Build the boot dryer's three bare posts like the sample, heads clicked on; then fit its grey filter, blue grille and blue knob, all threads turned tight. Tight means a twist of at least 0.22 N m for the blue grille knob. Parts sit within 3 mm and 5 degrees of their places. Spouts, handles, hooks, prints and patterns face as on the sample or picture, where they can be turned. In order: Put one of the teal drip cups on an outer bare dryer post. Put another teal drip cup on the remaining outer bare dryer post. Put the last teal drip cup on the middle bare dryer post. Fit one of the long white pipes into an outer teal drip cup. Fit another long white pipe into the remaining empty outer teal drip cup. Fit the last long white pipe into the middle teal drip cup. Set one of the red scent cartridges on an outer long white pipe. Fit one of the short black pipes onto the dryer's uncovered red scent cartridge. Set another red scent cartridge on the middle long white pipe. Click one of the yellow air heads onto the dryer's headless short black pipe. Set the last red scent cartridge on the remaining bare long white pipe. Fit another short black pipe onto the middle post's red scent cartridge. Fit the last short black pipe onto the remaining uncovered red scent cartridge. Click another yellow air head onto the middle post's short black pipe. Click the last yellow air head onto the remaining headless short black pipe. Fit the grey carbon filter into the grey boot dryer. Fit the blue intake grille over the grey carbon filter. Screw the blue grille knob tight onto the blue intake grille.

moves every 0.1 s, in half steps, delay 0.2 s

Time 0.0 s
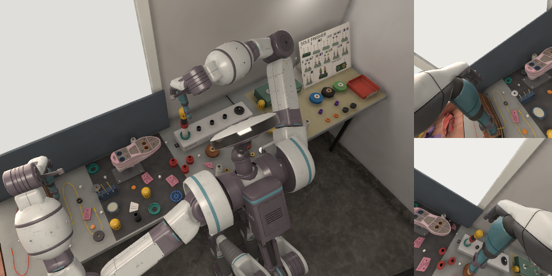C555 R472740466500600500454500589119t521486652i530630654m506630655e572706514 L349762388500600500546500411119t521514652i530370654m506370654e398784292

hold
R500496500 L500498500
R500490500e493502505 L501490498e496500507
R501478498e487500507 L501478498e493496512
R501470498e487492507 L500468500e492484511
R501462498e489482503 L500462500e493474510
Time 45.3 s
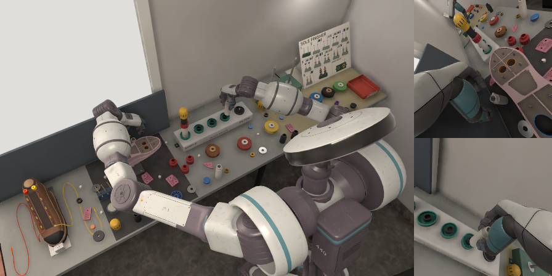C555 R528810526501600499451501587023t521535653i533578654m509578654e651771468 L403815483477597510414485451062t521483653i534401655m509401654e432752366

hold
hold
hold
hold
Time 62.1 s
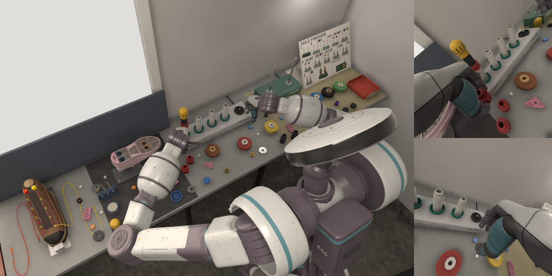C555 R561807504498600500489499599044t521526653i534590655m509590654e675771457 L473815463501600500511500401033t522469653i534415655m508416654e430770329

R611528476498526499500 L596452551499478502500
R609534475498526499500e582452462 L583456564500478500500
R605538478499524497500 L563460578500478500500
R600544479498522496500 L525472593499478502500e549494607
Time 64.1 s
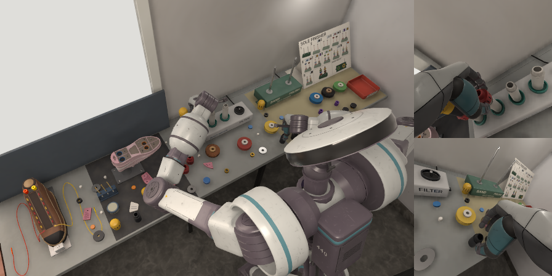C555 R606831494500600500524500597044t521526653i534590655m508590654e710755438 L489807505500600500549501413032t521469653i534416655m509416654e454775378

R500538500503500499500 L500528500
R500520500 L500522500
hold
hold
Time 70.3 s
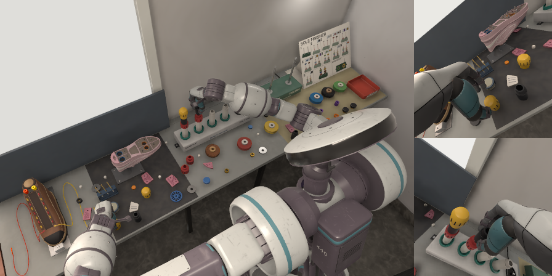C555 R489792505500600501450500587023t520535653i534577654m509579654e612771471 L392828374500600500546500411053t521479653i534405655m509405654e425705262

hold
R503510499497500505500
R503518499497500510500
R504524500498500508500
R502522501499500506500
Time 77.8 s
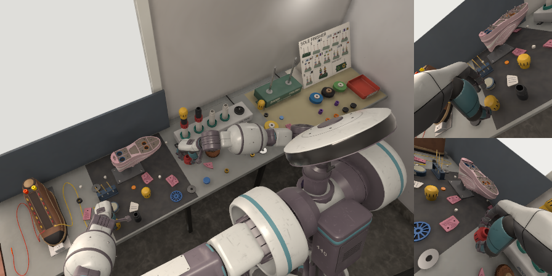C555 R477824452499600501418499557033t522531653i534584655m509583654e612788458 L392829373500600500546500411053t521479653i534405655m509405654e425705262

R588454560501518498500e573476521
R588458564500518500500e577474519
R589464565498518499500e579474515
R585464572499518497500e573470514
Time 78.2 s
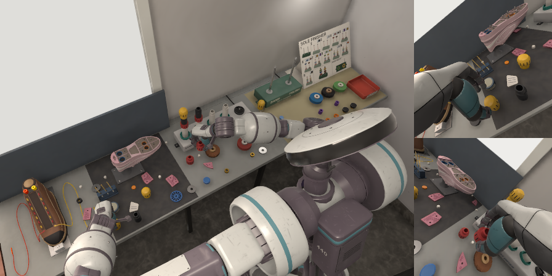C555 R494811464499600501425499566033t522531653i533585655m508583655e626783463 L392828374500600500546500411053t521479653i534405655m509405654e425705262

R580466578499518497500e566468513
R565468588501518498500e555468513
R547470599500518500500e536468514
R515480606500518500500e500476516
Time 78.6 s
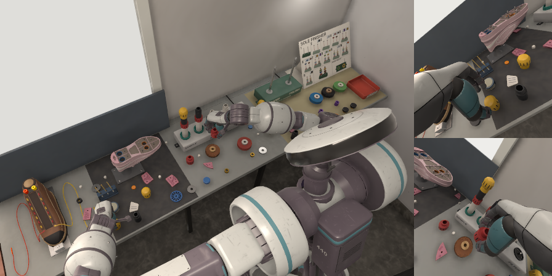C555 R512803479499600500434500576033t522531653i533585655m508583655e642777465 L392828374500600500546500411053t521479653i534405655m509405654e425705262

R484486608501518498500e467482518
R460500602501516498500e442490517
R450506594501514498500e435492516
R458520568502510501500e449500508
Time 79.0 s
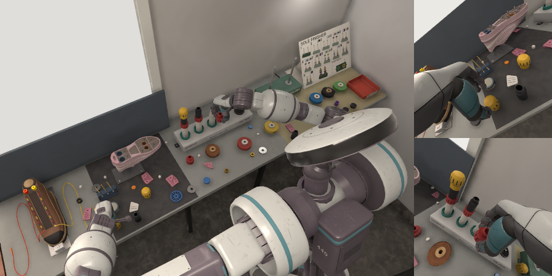C555 R517799500500600500445500583033t522531653i533585655m508583655e643772469 L392828373500600500546500411053t521479653i534405655m509405654e425705262

R472522544
R489516519
hold
hold
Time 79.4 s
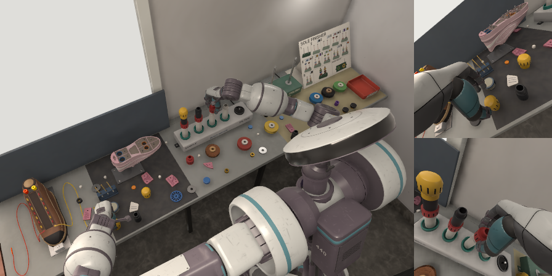C555 R508802515500600499451500587033t522531653i533585655m508583655e633771471 L392829374500600500546500411053t521479653i534405655m509405654e425705262

hold
R498502499
hold
R498502499
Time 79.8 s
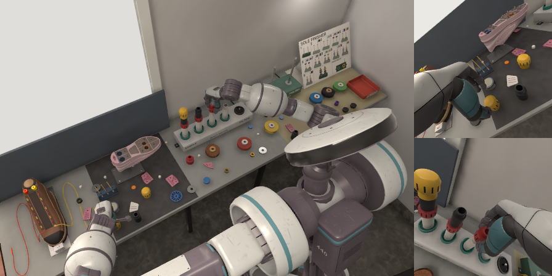C555 R508803516499600500451499587033t522531653i533585655m508583655e633772470 L392828374500600500546500411053t521479653i534405655m509405654e425705262

hold
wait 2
R499510502t502531490i498483495m500485494 L501512498
R499518502t502534489i498482495m500484494 L504526498
R500526500t502535488i498481494m500483493 L504544498
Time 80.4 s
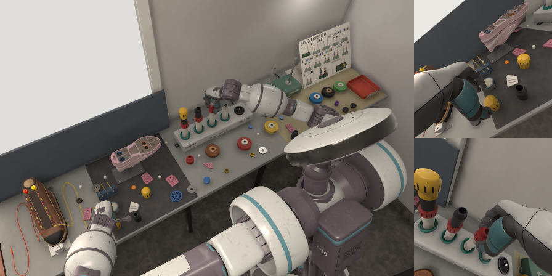C555 R508803516499600500451499587033t522531653i533585655m508583655e633772470 L392828374500600500546500411053t521479653i534405655m509405654e425705262

R498524499 L500552500
R500526500 L498548499
R500526500 L500534500
L500516500
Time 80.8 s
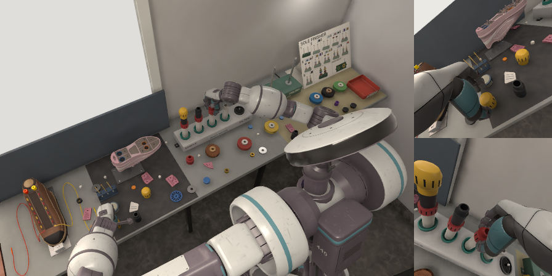C555 R508807516499600500451499587032t521531653i534584654m509583654e633774469 L393836373500600500546500411053t521479653i534405655m509405654e425711262

R500510500
hold
hold
R500506500t501518496i499491498m500491497 Lt500496500i500504500m500503500
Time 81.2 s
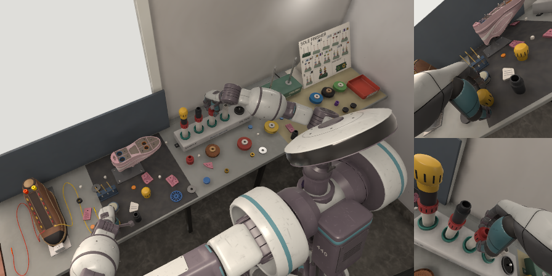C555 R508809516499600501451499587032t521532653i534584654m509583654e633774469 L393841373500600500546500411053t521479653i534405655m509405654e425715263

R500502500t501500500i500499500m500499500 L499502502t500494500i500505500m500505500
Rt500499500i500501500m500501500 Li500506500
R500502500 Lt500496500i500506500m500505500
Rt500501500i500501500m500501500 Lt500496500i500506500m500505500
R502498501t500500499i500501500m500501500 Lt500496500i500506500m500505500
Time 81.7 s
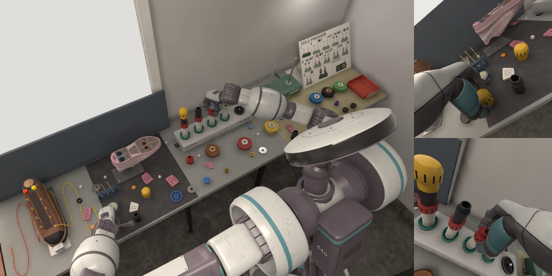C555 R508809516499600500451499587035t521529653i535585655m509584655e633775469 L393841373500600500546500411044t522474653i534410655m509409654e425715263

R502484501t500496500i500505500m500505500 Lt500501500i500501500m500505500
R500464500t500492500i499510500m500510500 Lm500501500
R501434498i499508500e497472517 Lt501490498i499506499m500503499
R505416491500496500500t500496500i499503500m500504500e501464522 Lt501480496i499510498m499506498
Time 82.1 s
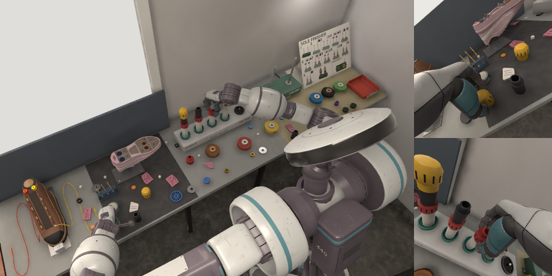C555 R508808516499600500451499587039t521528653i535587655m509586655e633774469 L393841373500600500546500411038t521473654i534414655m509414655e425715263

R518418469500490500500e521468516
R534442441498484499500t500501500i500499500 Lt501482496i499510497m499507497
R547464419500480500500 Lt502482496i498511497m500508497
R551484404498478499500 L500498500
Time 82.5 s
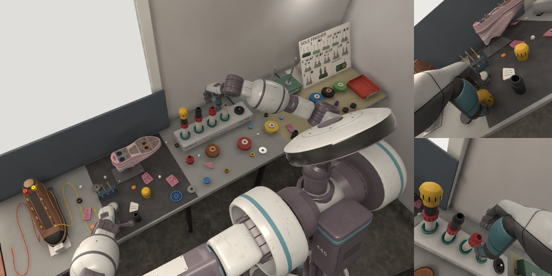C555 R509793513499600501448499585052t521522653i533594655m509594655e634768472 L392841373500600500546500411035t521471653i534415655m509415654e425715263

R535508395498476499500e554508487 L500484500t502481496
R512526396498476499500e531514486 L500462500t502480496
R479544405498476499500 L498432499
R449554417497476498500 L497408501t502479495i499511497
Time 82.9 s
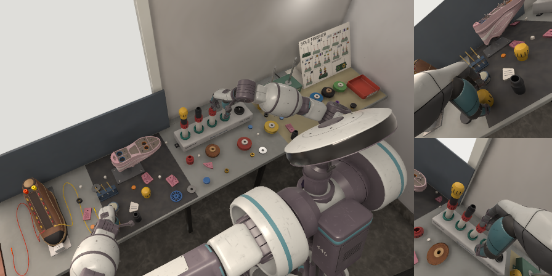C555 R518789494499600501436498577051t521522653i534594655m509594655e646769470 L393840373500600500546500411035t521471653i534415655m509416654e425714263

R428560433497478498500 L500392500t502478494i499512497m500509497e513416482
R418562446498478499500 L502386501499500497500t503477494i498513497e516414484
R413562454500476500500 L502380504t503476494m499510497
R414570457500476500500 L509386508
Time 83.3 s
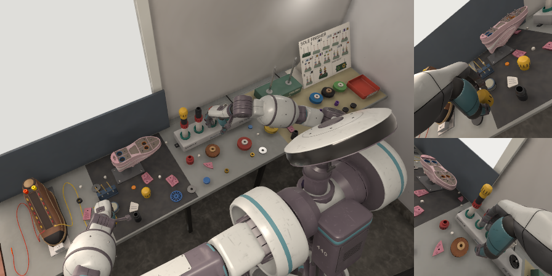C555 R510799477500600500424500565051t521522653i534594655m509594655e641775467 L392823373499600500547500412035t521471653i534415655m509416654e426700261

R413564463499478502500e433524489 L511382518i498514497
R417570464499478502500 L518386524m500510497
R424578468499478502500 L527394534
R434578474501480503500 L532396544
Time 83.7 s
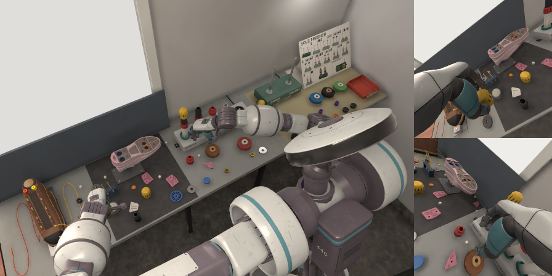C555 R492812468501600500414501551051t521522653i534594655m509594655e626780465 L394798375500600500547500412035t521471653i534415655m508416654e430682258

R457570482 L540408555500500500500
R478554490502496501500 L548418565
R492530498 L557432577e474564513
L558444580
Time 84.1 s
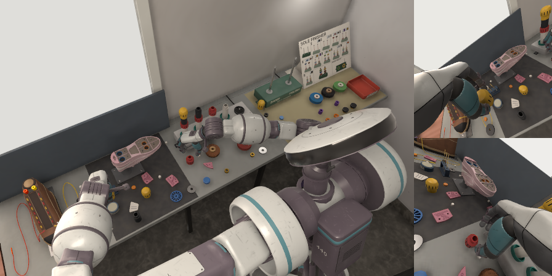C555 R478827462501600500408501540051t521522653i534594655m509594655e616785461 L400776384500600500547500412035t521471653i534415655m509416654e433675258

L545466565
L530482545
L523492532500498500500
L522492529
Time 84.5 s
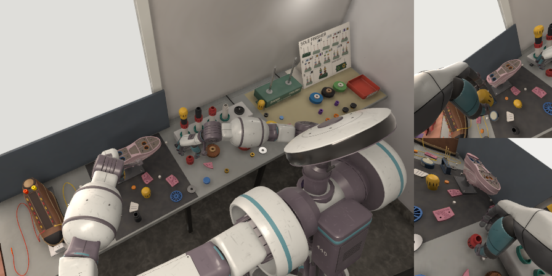C555 R477831462501600500408500540051t521522653i534594655m509594655e615787459 L411764399500600500547500412035t521471653i534415655m509416654e427692262

L521492531e487650539
L526492536e491648552
L535494548
L544498560
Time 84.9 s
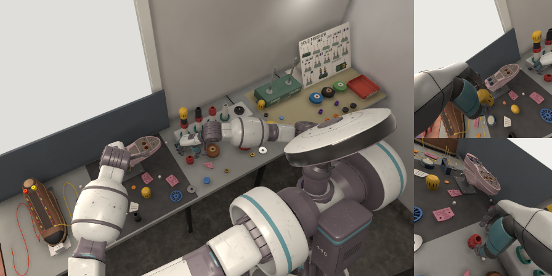C555 R477831462500600500408500540051t521522653i534594655m509594655e616787459 L416763405500600500548500412035t521471653i534415655m509416654e423717267

L550496570
L560496581
L567498592500500500500
L571500597
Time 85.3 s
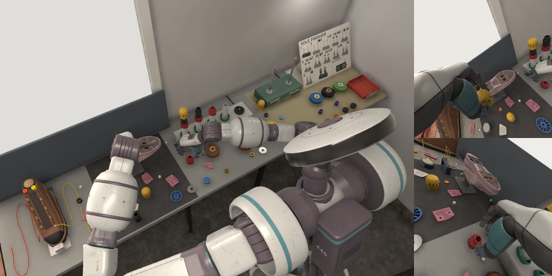C555 R477831462500600500408500540051t521522653i534594655m509594655e616787459 L424762417500600500547500412035t521471653i534415655m509416654e421742285

L571500597
L571500597
L570500596500498500500
L570500596
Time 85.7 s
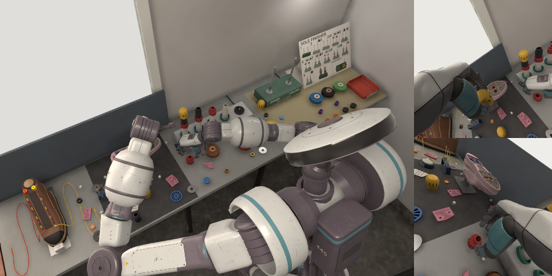C555 R477831462501600500408500540051t521522653i534594655m509594655e616787459 L438761436501600500547499412035t521471653i534415655m509416654e422757313

L570500596
L571500594502500501500
L571502594
L570504596
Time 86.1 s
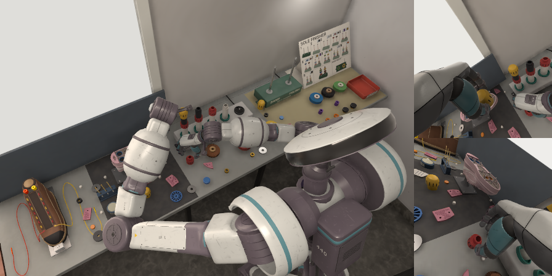C555 R477831462501600500408500540051t521522653i534594655m509594655e616787459 L453761456501600499548499412035t521471653i534415655m509416654e428763340

L570508596e544500599
L570512596e547498594
L569516593e550500589
L569528593e554504582
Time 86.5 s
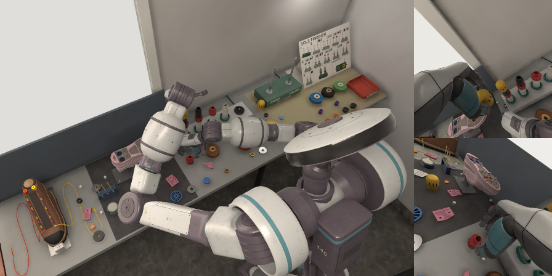C555 R477831462500600500408500540051t521522653i534594655m509594655e616787459 L467762476501600499548499412035t521471653i534415655m509416654e436764363

L565538588502498501500e556508571
L558552580e553514556
L546566564e543522537
L526564538
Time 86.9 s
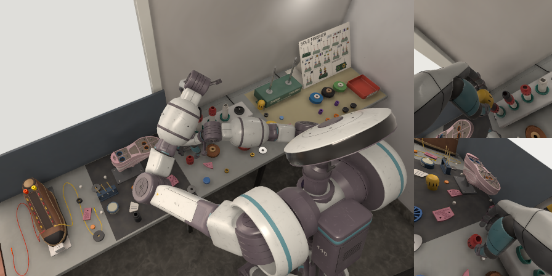C555 R477831462500600500408500540051t521522653i534594655m509594655e616787459 L482767495500600499549499413035t521471653i534415655m509416654e448764381

L509550517
L501526503
hold
hold
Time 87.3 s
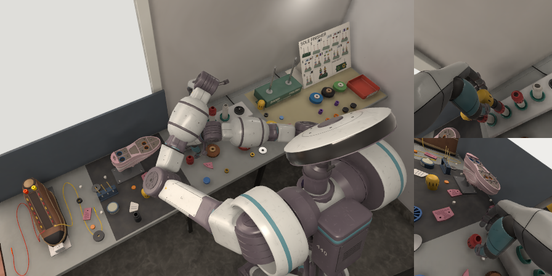C555 R477831462500600500408500540051t521522653i534594655m509594655e616787459 L489779505500600499549499413035t521471653i534415655m509416654e454768386

hold
hold
R502514501 L499508502501500498500
R502530501499500502500 L499516502503500499500t503465489i498520494m500515495
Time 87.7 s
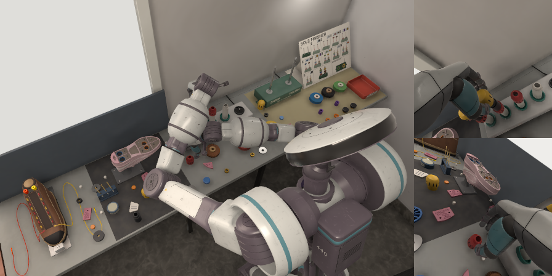C555 R477831462500600500408500540051t521522653i534594655m509594655e616787459 L489780505500600500549500413035t521471653i534415655m509416654e455769385

R502552501e509512489 L500524500503500499500t504457484i497524492m499519492
R502558501 L500524500504500500500t504456483i497525491
R502550501 L500524500503500499500t505455483i497526491m499521492
R501538498 L501526498
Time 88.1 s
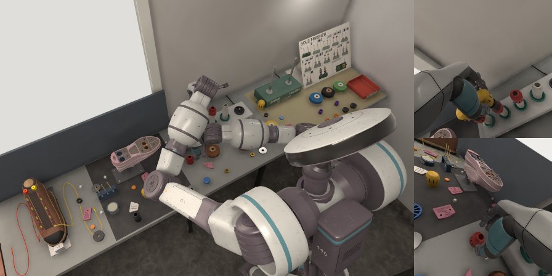C555 R477837462500600500408500540051t521522653i534594655m509594655e617789458 L489783505500600501549501413034t521470653i534416655m509416654e455771384

R500520500 L500528500
R499508502 L500530500
L500534500
L499538502i495524493m499521492
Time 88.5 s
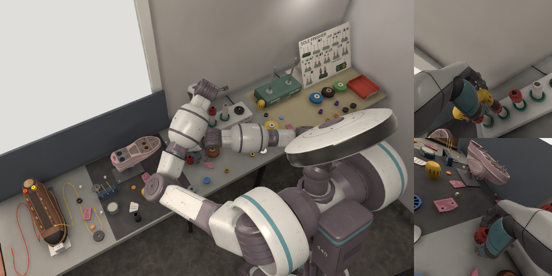C555 R478845462500600500408500540051t521522653i534594655m509594655e617791455 L489786505501600503549502413033t520470653i535416655m509416654e455772382

hold
hold
L497524501
L497516501
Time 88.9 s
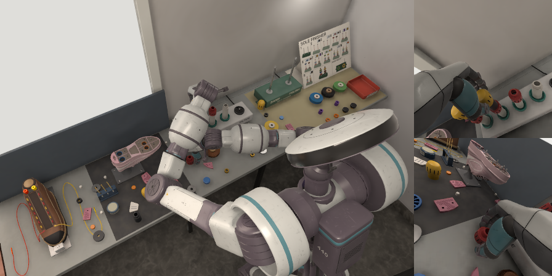C555 R478845462500600500408500540051t521522653i534594655m509594655e617791455 L489787505501600503549502413033t519469653i534416655m509416654e455773382

L497508501
L498502499
hold
L500502500
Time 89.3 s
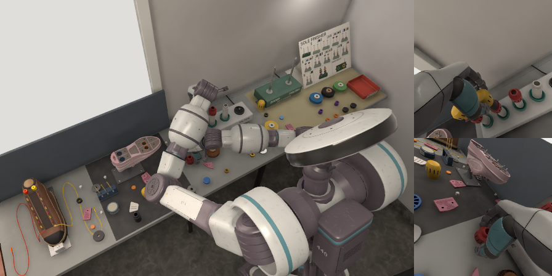C555 R478845462500600500408500540051t521522653i534594655m509594655e617791455 L489787505501600502549502413033t519470653i534416655m509416654e455773382

hold
hold
R500502500t500502500i500498500m500498500 Lt505465489i497519494m499516494
Rt500505500i500495500m500495500 L499500502t501488497i499506498m500506498
Ri500495500m500495500 Lt500501500i500499500m501500500
